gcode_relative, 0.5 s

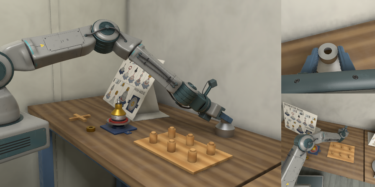R 730 -461 867, 78 -37 -51, -42 -91 1, 38. Base. Camera -319 -883 1201, 76 61 -22, 63 -77 3

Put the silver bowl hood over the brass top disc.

G91 G1 X-32.6 Y51.2 Z54.6 A0.0 B0.0 C16.0 S29.0
